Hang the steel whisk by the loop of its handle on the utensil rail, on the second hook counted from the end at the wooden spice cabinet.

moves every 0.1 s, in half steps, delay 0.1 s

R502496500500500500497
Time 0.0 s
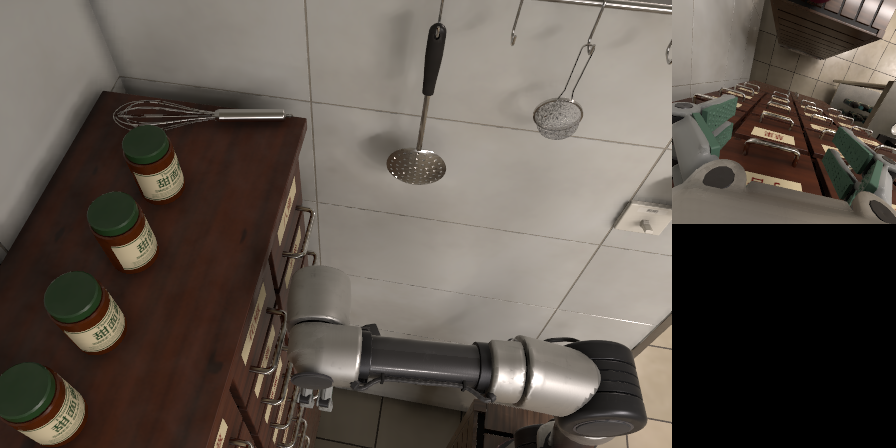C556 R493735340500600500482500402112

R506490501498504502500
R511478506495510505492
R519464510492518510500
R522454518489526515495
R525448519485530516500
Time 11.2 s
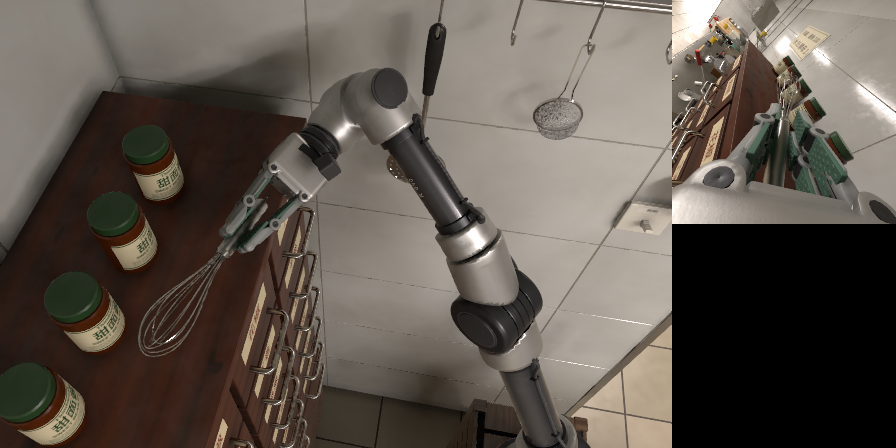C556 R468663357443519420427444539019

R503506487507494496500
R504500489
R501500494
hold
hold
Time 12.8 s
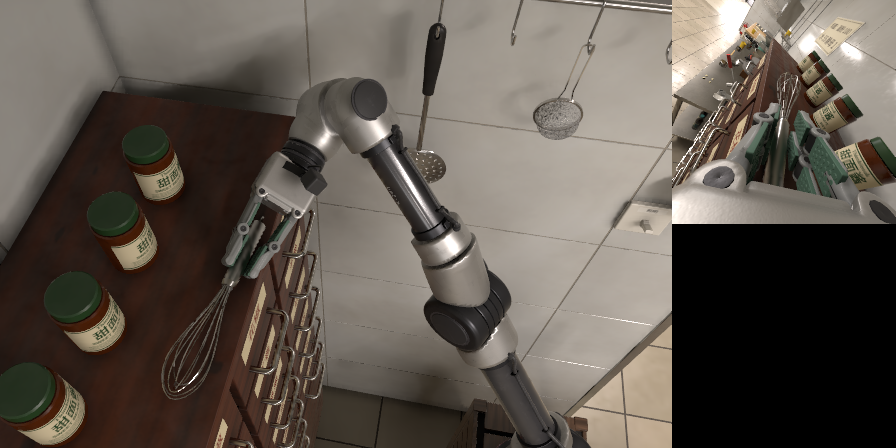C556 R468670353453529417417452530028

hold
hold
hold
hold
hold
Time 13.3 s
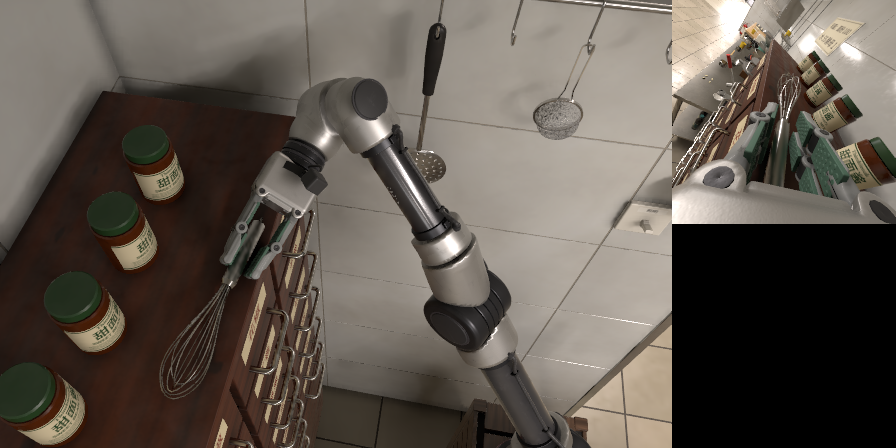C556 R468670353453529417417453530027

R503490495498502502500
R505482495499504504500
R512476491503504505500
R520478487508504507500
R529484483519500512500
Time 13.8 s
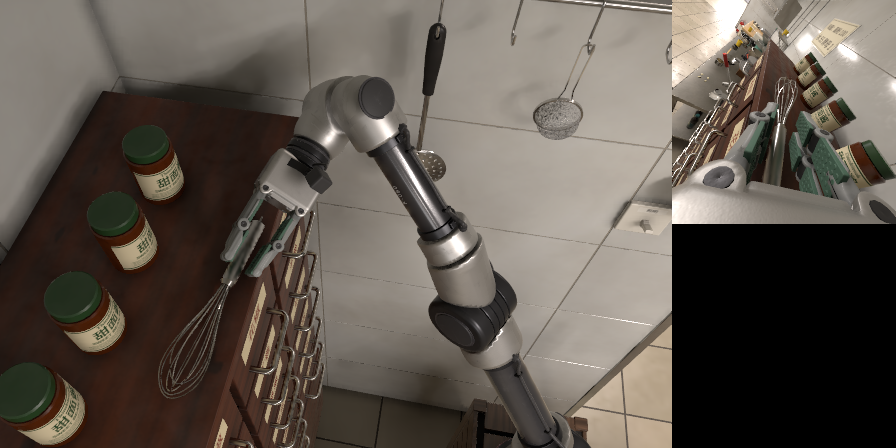C556 R470667352450529418420449531027

R535492480531496518500
R531496483533496519500
R529494483533494519500
R525496484533494519500
R521498485533492521500
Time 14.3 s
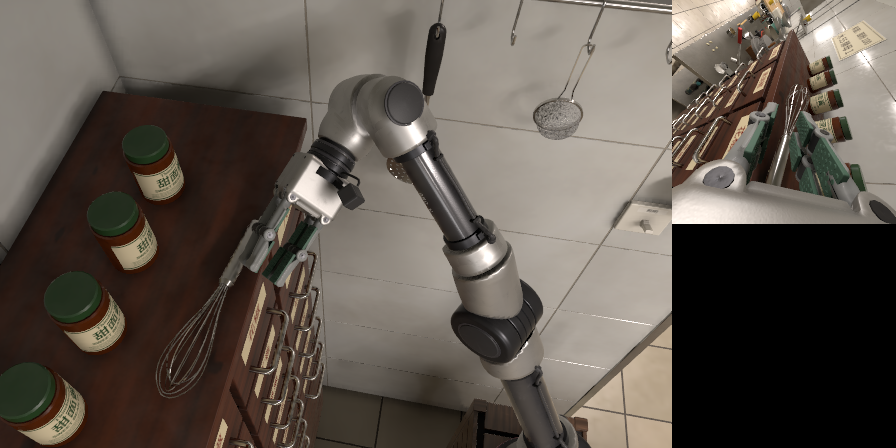C556 R478666349446542427432427508027

R521498485533492521500
R518500488533492519500
R516500488532490517500
R514500489532488517500
R512502489532488517500
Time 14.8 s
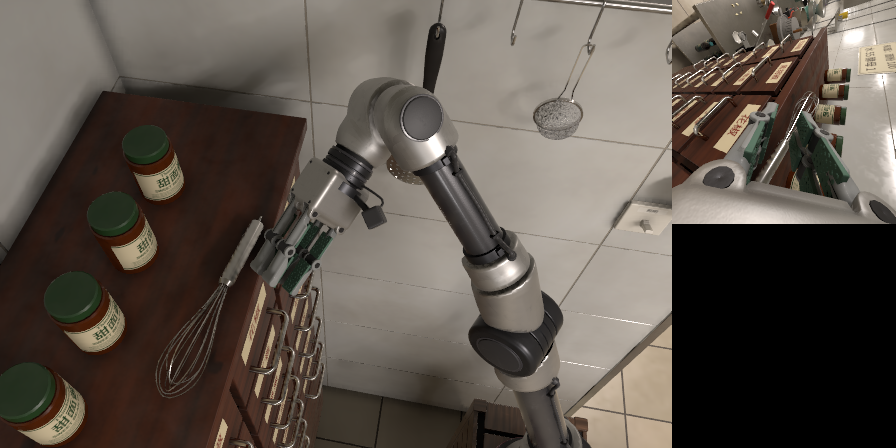C556 R481666347444552435445418482027

R512502489532488517500
R510502492534488515500
R510504492534488513500
R508504492534486513500
R508504492534486513500
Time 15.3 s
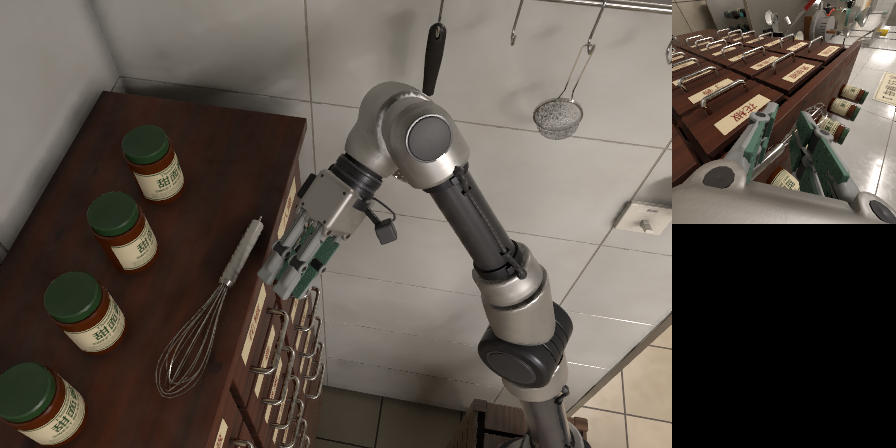C556 R483668345443562445462422451027

R507504494534486513500
R508504492533484511500
R507506494535484509500
R505504495535484509504
R505504497535484509500
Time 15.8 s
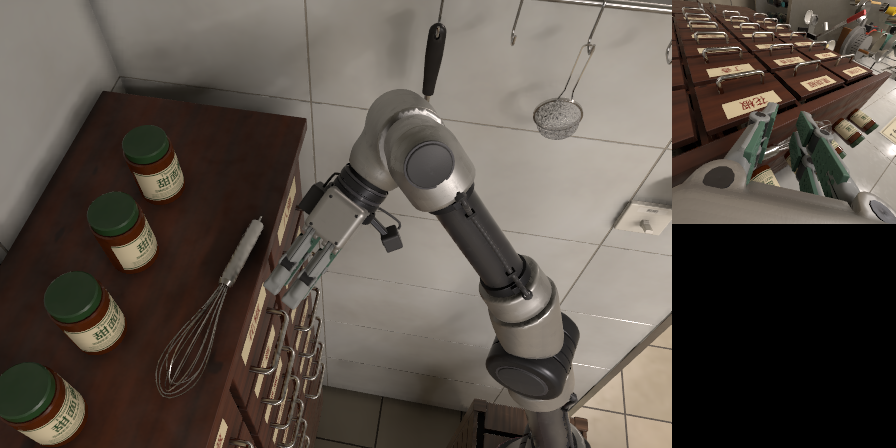C556 R484670344443571458479438425027

R505504497534484507507
R505504497534482507500
R504504499534482505509
R504502499533482503500
R504502499533482503503
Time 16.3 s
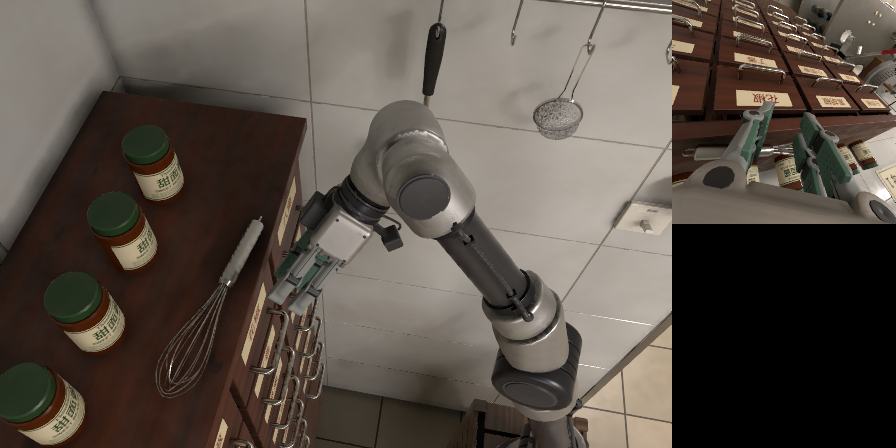C556 R485672344445579472496464407037

R502502500533482503500
R502502500535482502500
R502500500535482501503
R504498501534482499506
R502498502534482499500
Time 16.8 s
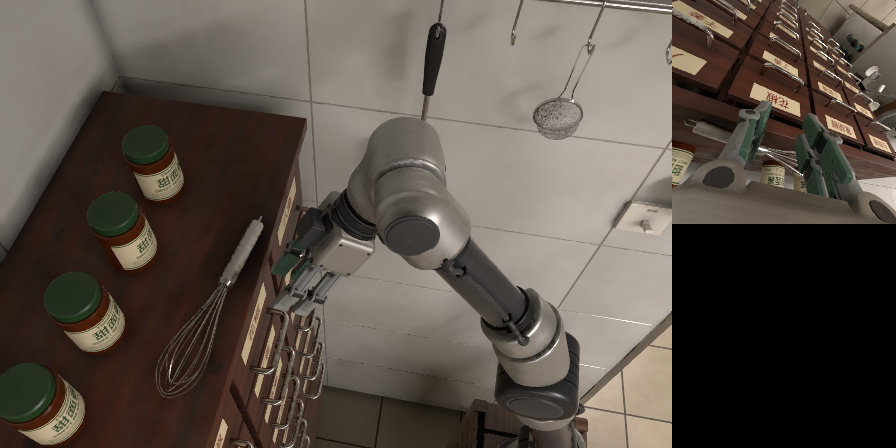C556 R485673345447584489513495401046

R500498502534482497500
R500496502534482497500
R498498500532482495505
R502494500532482495500
R498494500534482495503
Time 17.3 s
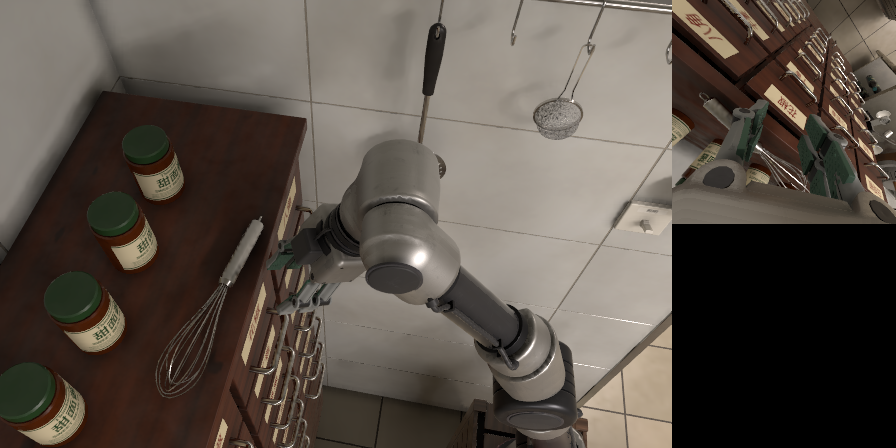C556 R484673346450587506530524408051

R498492500533482493500
R498492500533482491500
R496492501533482491503
R498490500535482490506
R494490499534482488500
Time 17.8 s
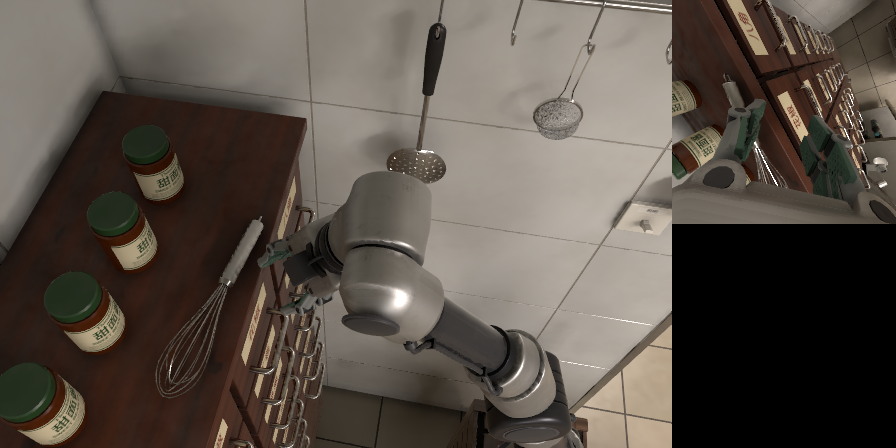C556 R483671347454585525548547426060

R493488497532484489500
R491490498532484489500
R494488499532484489500
R491488498532484487500
R491486498531484485500
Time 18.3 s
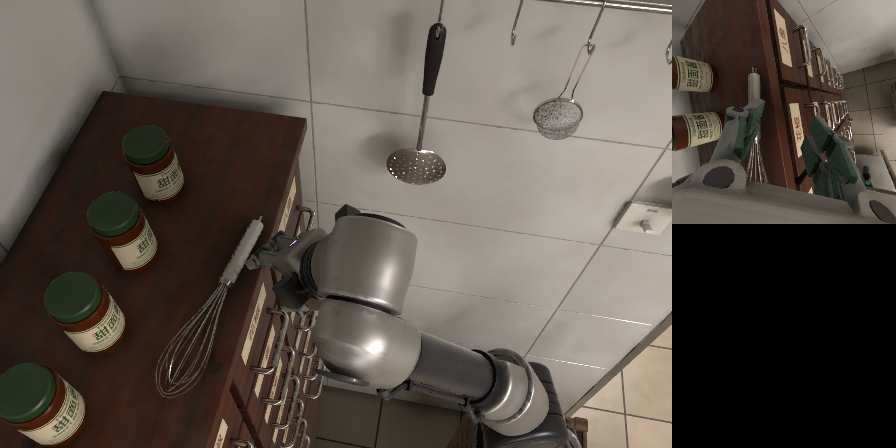C556 R480668346459579545565560454060

R489486498531484485500
R487486499531486485500
R487486499533486483500
R483488498531486483500
R484486500531486483500
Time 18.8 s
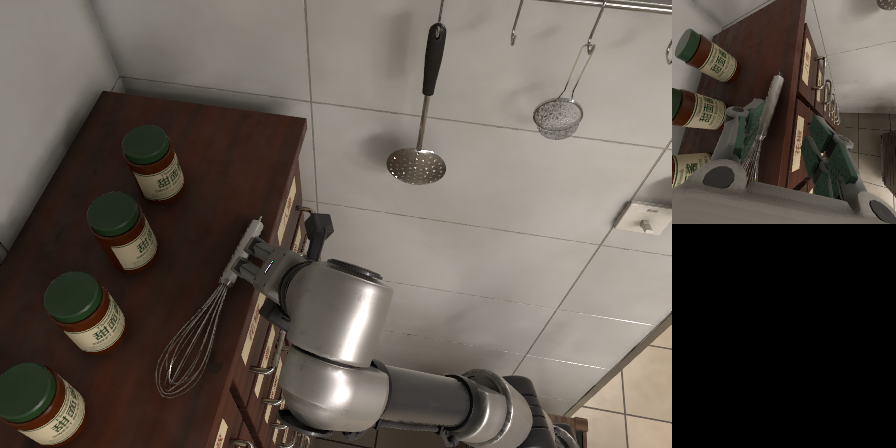C556 R476665346463569562579559482060

R484486500531484481500
R482488502530484479500
R482488504528486479500
R480486502528486479500
R482486502528484479500
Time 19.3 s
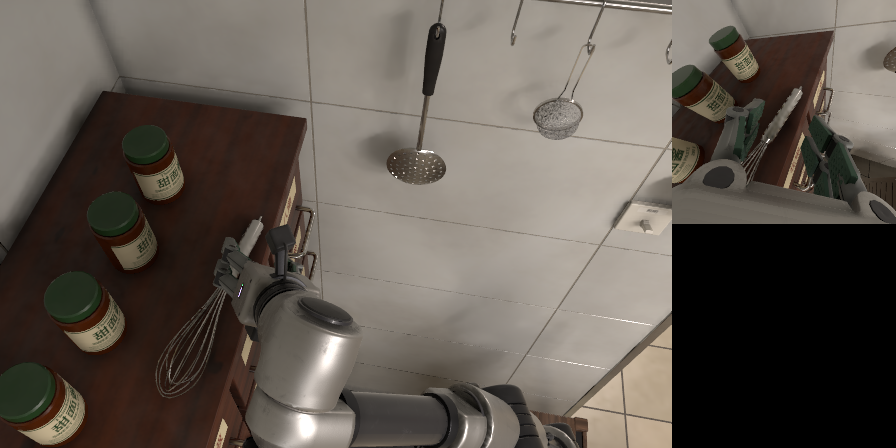C556 R471663347465559573589545505060

R482486502528484479500
R486482503528486479500
R486486503523488483500
R492488502516490488500
R498490500509494494500
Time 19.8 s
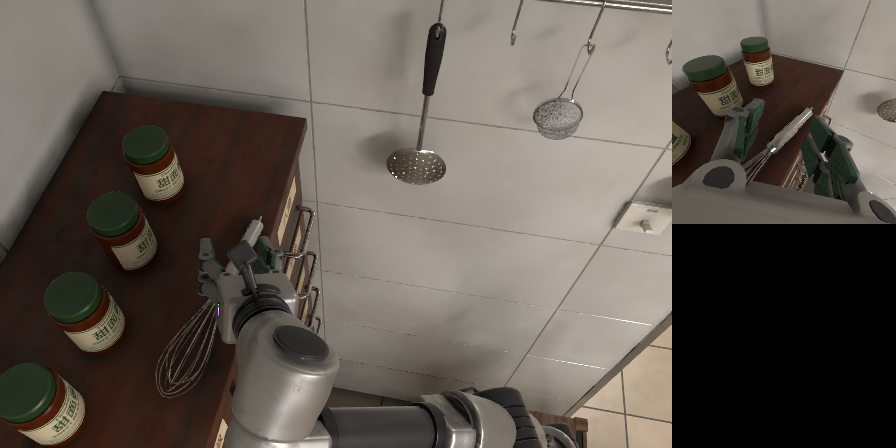C556 R467660347465547581593526525060

R500494500505496497500
R500496500
R504496499502498500500
hold
R504496499
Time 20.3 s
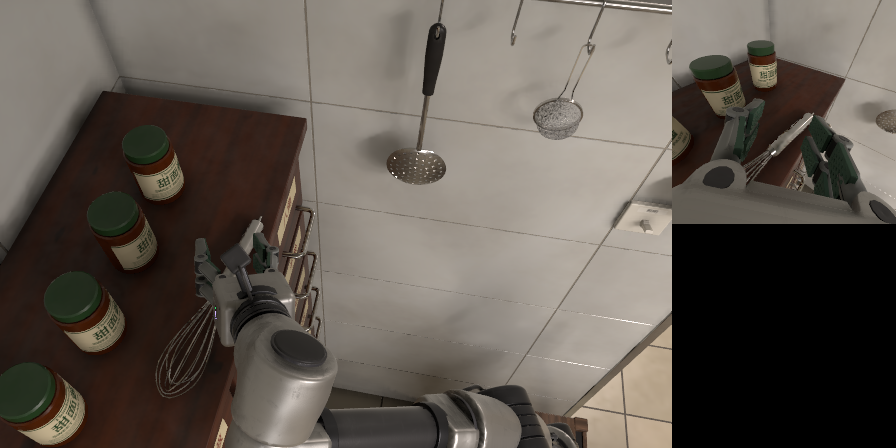C556 R466660347464546581593524528060

hold
hold
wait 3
R505498503
hold
hold
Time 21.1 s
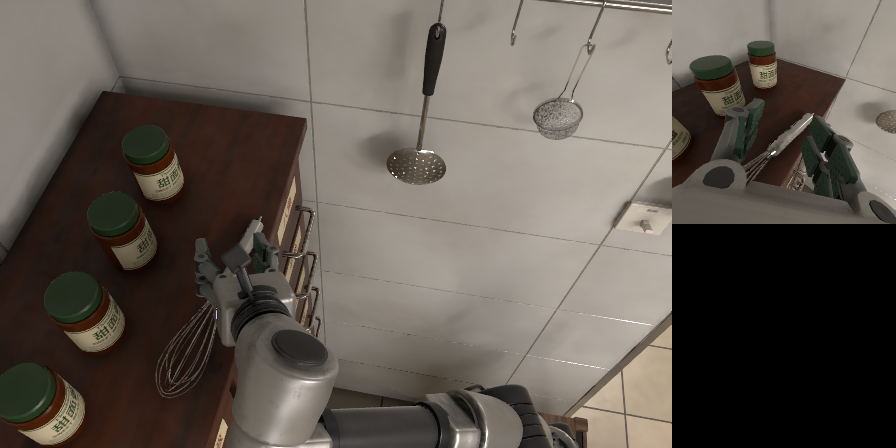C556 R466660348464546581593524528060

hold
R499502513498504498493
R498508527495506495500
R495522532492506492500
R500528529490508492500
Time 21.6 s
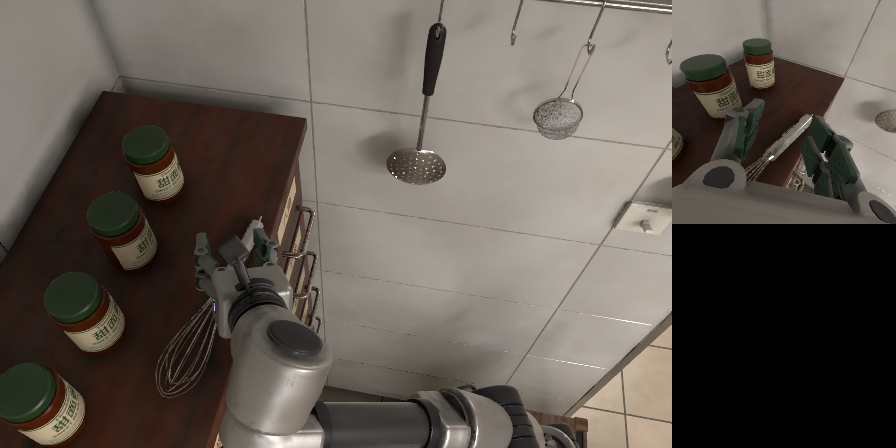C556 R465662352467549581594522525059

R501534516490508492500
R503532505492508493500
R506520501495506495500
R504514499497504497500
R504506499498502498500
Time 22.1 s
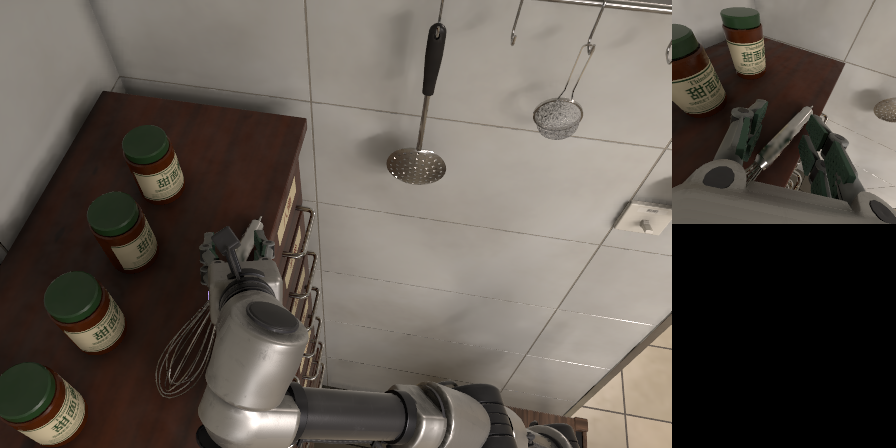C556 R465670355476557579597518517053

R506498499
hold
R504498499500500500460
R504498499500500500460
R504496499500500500460
